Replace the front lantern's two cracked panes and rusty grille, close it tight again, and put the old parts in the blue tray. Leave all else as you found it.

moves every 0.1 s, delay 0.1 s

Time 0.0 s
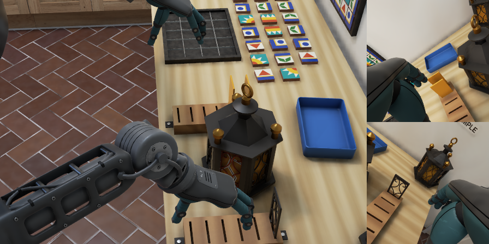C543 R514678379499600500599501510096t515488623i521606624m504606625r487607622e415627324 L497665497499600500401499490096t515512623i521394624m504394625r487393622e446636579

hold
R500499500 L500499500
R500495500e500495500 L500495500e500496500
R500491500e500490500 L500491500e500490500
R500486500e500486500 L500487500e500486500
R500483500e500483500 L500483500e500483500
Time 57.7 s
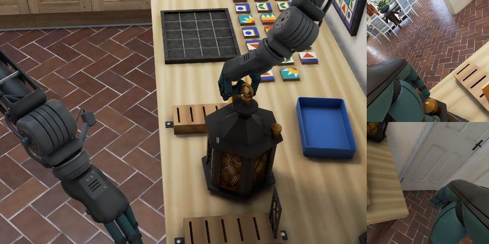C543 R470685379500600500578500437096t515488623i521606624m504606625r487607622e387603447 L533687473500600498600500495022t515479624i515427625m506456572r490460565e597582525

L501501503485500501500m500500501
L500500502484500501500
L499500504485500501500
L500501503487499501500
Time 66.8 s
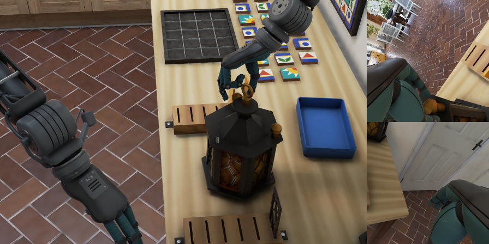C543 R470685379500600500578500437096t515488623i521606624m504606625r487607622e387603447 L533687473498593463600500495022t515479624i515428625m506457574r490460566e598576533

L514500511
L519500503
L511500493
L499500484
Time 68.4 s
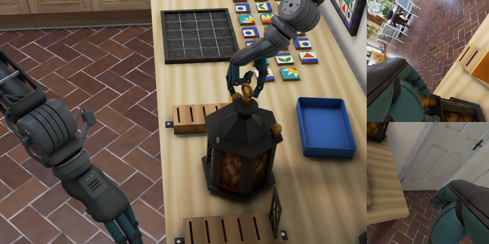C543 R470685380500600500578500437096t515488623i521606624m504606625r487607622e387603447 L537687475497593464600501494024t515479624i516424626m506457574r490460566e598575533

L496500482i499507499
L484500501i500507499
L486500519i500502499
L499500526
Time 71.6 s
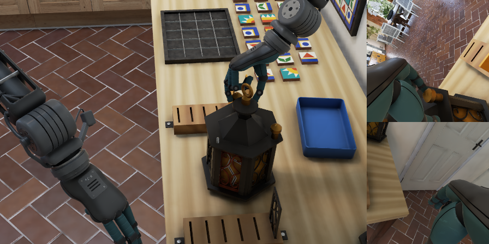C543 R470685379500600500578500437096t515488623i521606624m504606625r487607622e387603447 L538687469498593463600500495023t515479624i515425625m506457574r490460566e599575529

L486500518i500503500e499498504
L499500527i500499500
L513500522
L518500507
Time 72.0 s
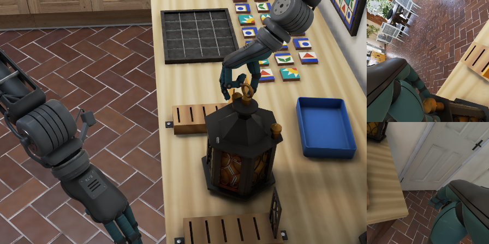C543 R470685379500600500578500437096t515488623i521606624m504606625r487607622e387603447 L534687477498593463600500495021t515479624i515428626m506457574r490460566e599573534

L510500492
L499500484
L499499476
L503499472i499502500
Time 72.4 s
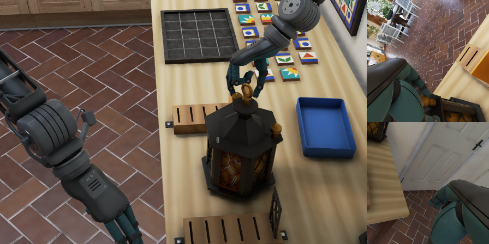C543 R470685380500600500578500437096t515488623i521606624m504606625r487607622e387603447 L537687476497593464600501494022t515479624i516426626m506457574r490460566e599573533

L496500482i499508499
L484501501i500507499e502504490
L486500518i500502499e500498503
L499499527e498492517
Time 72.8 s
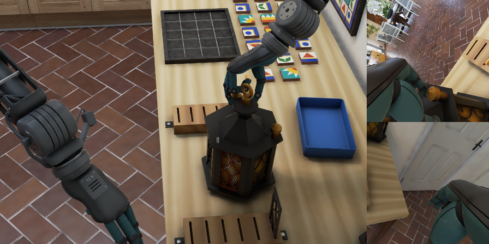C543 R470685379500600500578500437096t515488623i521606624m504606625r487607622e387603447 L534687470498593463600500495021t515479624i515428625m506457574r490460566e600575528

L513500522i500499500e498489519
L518500507
L510500492
L499500484
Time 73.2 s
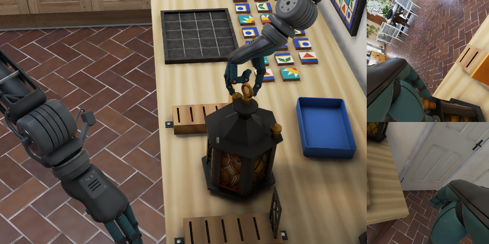C543 R470685379500600500578500437096t515488623i521606624m504606625r487607622e387603447 L538686477498593463600500495022t515479624i515428625m506457574r490460566e599572534

L500500476
L503500472
L496500482i499507500
L484500499i500507500
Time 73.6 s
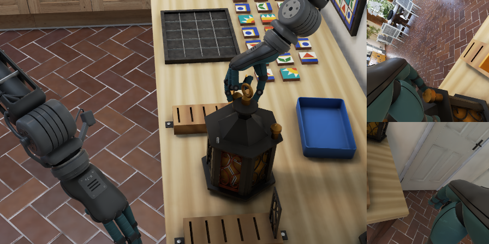C543 R470685379500600500578500437096t515488623i521606624m504606625r487607622e387603447 L538687469498593463600500495023t515479624i515425625m506457574r490460566e600575528

L484500510i500502500
L493500514i500500499
L500500511i500499500e500497504
Le501498499
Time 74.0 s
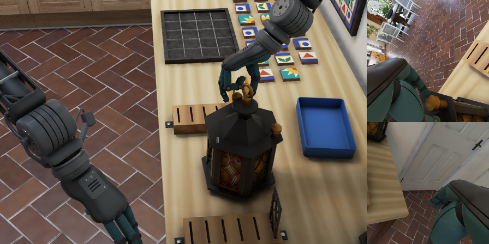C543 R470685379500600500578500437096t515488623i521606624m504606625r487607622e387603447 L533687472498593463600500495021t515479624i515429625m506457574r490460566e600575529

L500500499
hold
hold
hold
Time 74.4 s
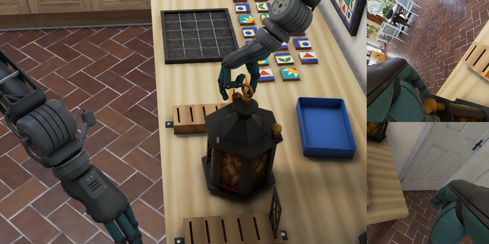C543 R470685379500600500578500437096t515488623i521606624m504606625r487607622e387603447 L533687473498593463600500495022t515479624i515427626m506457574r490460566e600574529

L502500507
L505500514
L513500512
L519499503
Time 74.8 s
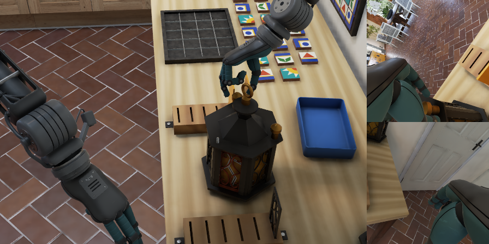C543 R470685379500600500578500437096t515488623i521606624m504606625r487607622e387603447 L535687477498593463600500495022t515479624i515427626m506457574r490460566e599572533

L511499492
L499500484
L499500476
L503500472i498503500
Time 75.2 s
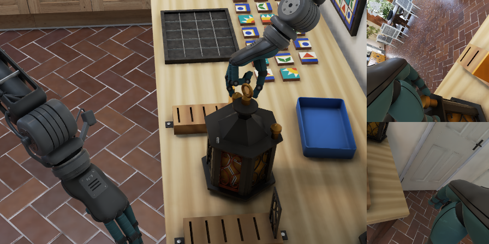C543 R469685380500600500578500437096t515488623i521606624m504606625r487607622e387603447 L537686473497593464600501494025t515479624i516421626m506457574r490460566e600573531

L496500483i499508499
L484500501i500507499
L485500518i500502500
L499500527i500499500
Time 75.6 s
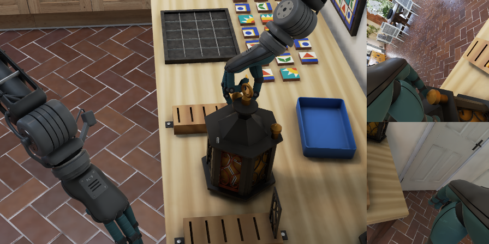C543 R470685379500600500578500437096t515488623i521606624m504606625r487607622e387603447 L533687470498593463600500495021t515479624i515429625m506457574r490460566e600575527

L513500522
L518500507
L510500492
L499500484
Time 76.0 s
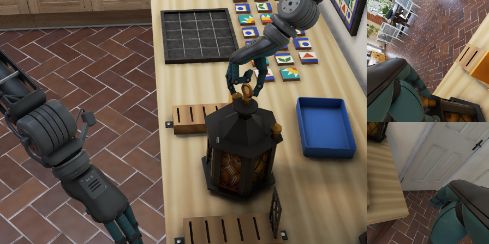C543 R470685379500600500578500437096t515488623i521606624m504606625r487607622e387603447 L538686477498593463600500495022t515479624i515426625m506457574r490460566e599572534

L500499476
L503499472i499502500
L496500482i499508499
L484501501
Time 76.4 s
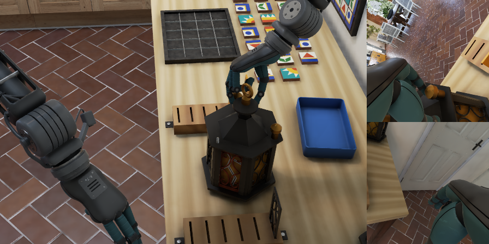C543 R470685379500600500578500437096t515488623i521606624m504606625r487607622e387603447 L537686469498593463600500495022t515479624i515427625m506457574r490460566e600575528

L486500518i500501500
L499499527
L512500521
L517500507
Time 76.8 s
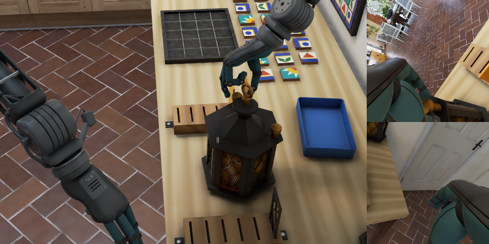C543 R470685379500600500578500437096t515488623i521606624m504606625r487607622e387603447 L534686477498593463600500495022t515479624i515428625m506457574r490460566e599573531

L510500492
L499500484
L499500476
L503500472e505505482
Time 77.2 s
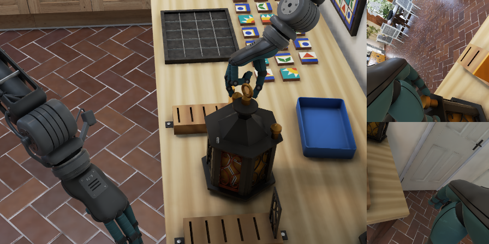C543 R470685380500600500578500437096t515488623i521606624m504606625r487607622e387603447 L536686475497593464600501494024t515479624i516424626m506457574r490460566e599573533

L496500484i499507499
L484500500i500506499
L484500511i500501500
L494500514
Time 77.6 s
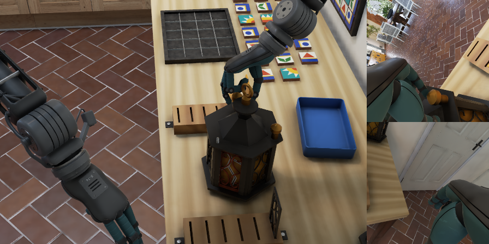C543 R470685379500600500578500437096t515488623i521606624m504606625r487607622e387603447 L533686470498593463600500495021t515479624i515429625m506457574r490460566e600575527

L500500511
L500500504
hold
L500500500
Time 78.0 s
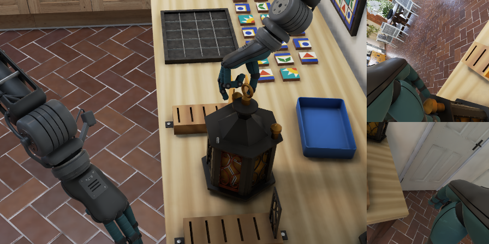C543 R470685379500600500578500437096t515488623i521606624m504606625r487607622e387603447 L533686473498593463600500495022t515479624i515428625m506457574r490460566e600574529

hold
hold
L502500507
L506500513
L513500512
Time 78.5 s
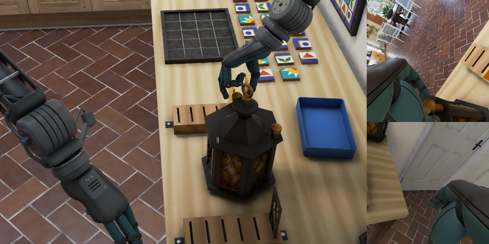C543 R470685379500600500578500437096t515488623i521606624m504606625r487607622e387603447 L534686476498593463600500495022t515479624i515428625m506457574r490460566e599573532

L517500503
L509500493
L499500484
L499500476e504506482
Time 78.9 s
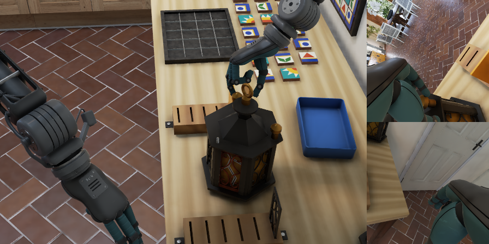C543 R470685380500600500578500437096t515488623i521606624m504606625r487607622e387603447 L537686476497593464600501494023t515479624i516426626m506457574r490460566e599573532

L503500473e504505482
L497500484i499507499
L485500502
L486500517i500501500e496501512
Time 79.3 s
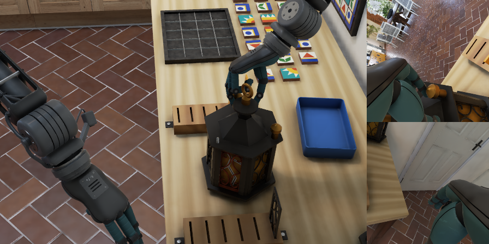C543 R470685379500600500578500437096t515488623i521606624m504606625r487607622e387603447 L536686469498593463600500495022t515479624i515428625m506457574r490460566e601574527

L499499527
L512500523
L517500506
L509500491
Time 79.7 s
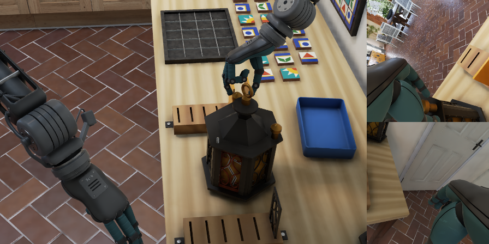C543 R470685379500600500578500437096t515488623i521606624m504606625r487607622e387603447 L537686477498593463600500495022t515479624i515427625m506457574r490460566e599572534

L499500484
L500500477
L504500473
L497500484i499507499
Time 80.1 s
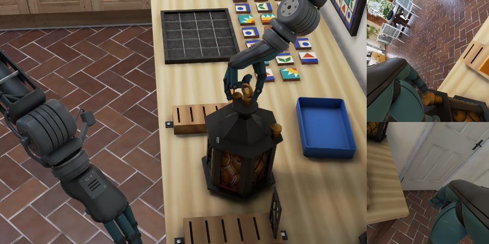C543 R469685379500600500578500437096t515488623i521606624m504606625r487607622e387603447 L537686469498593463600500495024t515479624i515424626m506457574r490460566e600574530

L484500501i500506499e501504490
L486500518i500501500
L500500527
L513500522
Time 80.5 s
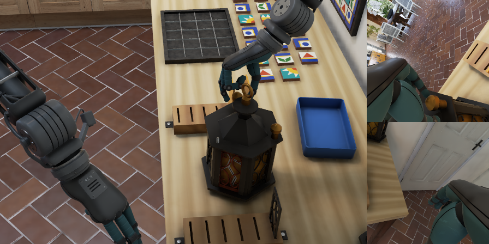C543 R470685379500600500578500437096t515488623i521606624m504606625r487607622e387603447 L534686475498593463600500495022t515479624i515428625m506457574r490460566e599574531

L517499507
L509500492
L499501484
L499500476
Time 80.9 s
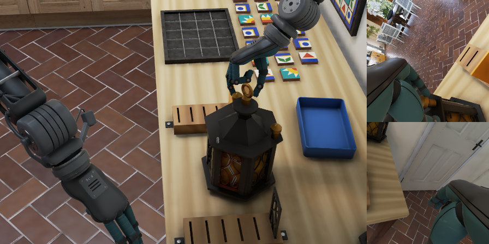C543 R470685380500600500578500437096t515488623i521606624m504606625r487607622e387603447 L537686476497593464600501495022t515479624i516427625m506457574r490460566e599572534

L503500472
L496500484i500506499e503505484
L483500501i500503500
L485500510i500501500
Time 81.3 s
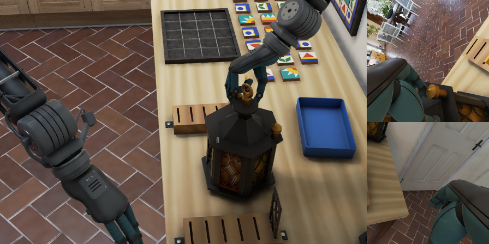C543 R470685379500600500578500437096t515488623i521606624m504606625r487607622e387603447 L535686469498593463600500495021t515479624i515428625m506457574r490460566e600575528

L494500515i500499500
L500500512
hold
hold
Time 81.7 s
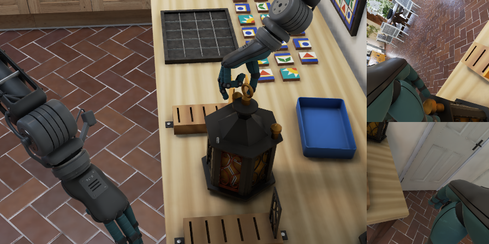C543 R470685379500600500578500437096t515488623i521606624m504606625r487607622e387603447 L533686473498593463600500495022t515479624i515428625m506457574r490460566e600574529

hold
hold
L500500499504500500500
L500500498508500499500
L500499496512500499500
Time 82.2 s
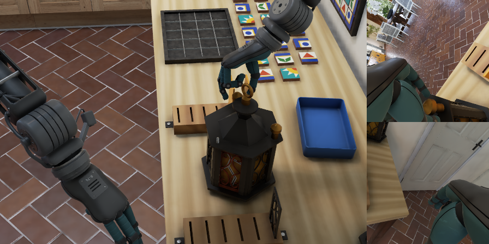C543 R470685379500600500578500437096t515488623i521606624m504606625r487607622e387603447 L533686473498594467600500495022t515479624i515427625m506457574r490460566e600574527

L500499497515500499500
L500499497516500499500
L500500497515500499500
L500500498513500499500
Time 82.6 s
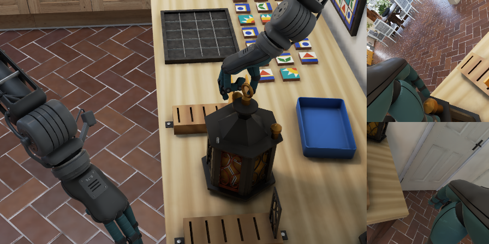C543 R470685379500600500578500437096t515488623i521606624m504606625r487607622e387603447 L533686473499599487600500495022t515479624i515427625m506457574r490460566e602576519

L500500498510503499500
L499500499506517499500e502504473
L499500499502531500500
L500500499500538500500
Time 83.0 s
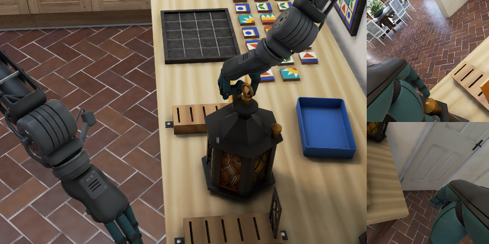C543 R470685379500600500578500437096t515488623i521606624m504606625r487607622e387603447 L533686473500600500598500478022t515479624i515427625m506457574r490460566e602578508

L500500501500537500500e497504461
L500500500501524499500
hold
L500500501500501500500
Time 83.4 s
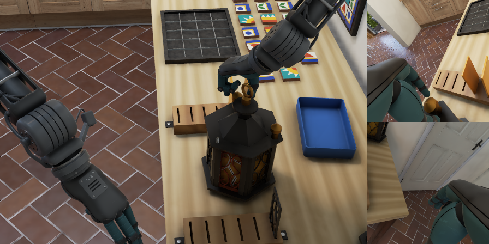C543 R470685379500600500578500437096t515488623i521606624m504606625r487607622e387603447 L533686472500600500580500440022t515479624i515427625m506457574r490460566e601579497

hold
hold
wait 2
L500501500t500496500i500504500
hold
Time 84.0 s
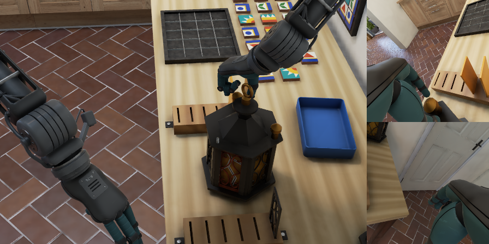C543 R470685379500600500578500437096t515488623i521606624m504606625r487607622e387603447 L533686473500600500579500439022t515479624i515427625m506457574r490460566e601580497

Li500504500
L500499500t500497500i500504500
Li500504500
Lt500497500i500504500
